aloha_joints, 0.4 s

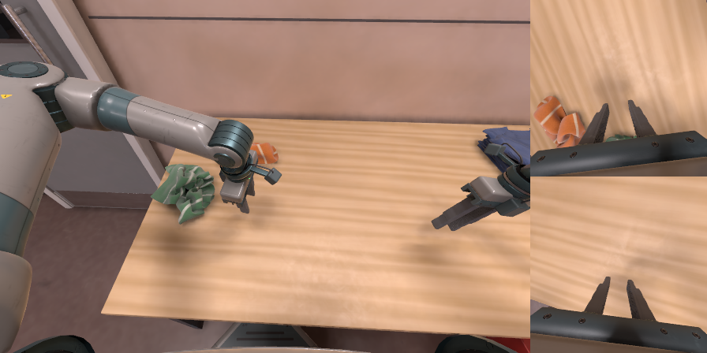R joints 85 92 -95 121 95 -75 28, 399 -483 913, 0 20 -98, -1 -98 -20, 39. L joints 92 25 -103 128 74 -79 0, 475 48 912, 16 -5 -99, -95 26 -17, 45. Torso joints 714. Base. Head 0 50. Camera 133 -3 1434, 64 0 -77, 0 -100 0
[1.605, 0.434, -1.800, 2.231, 1.283, -1.376, -0.005, 0.35, 1.487, 1.600, -1.667, 2.107, 1.662, -1.316, 0.484, 0.30, 0.714, 0.000, 0.000, 0.000, -0.001, 0.874]

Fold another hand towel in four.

[1.606, 0.429, -1.798, 2.233, 1.283, -1.379, 0.000, 0.35, 1.486, 1.604, -1.668, 2.106, 1.662, -1.315, 0.479, 0.30, 0.714, 0.012, 0.058, 0.220, -0.001, 0.874]
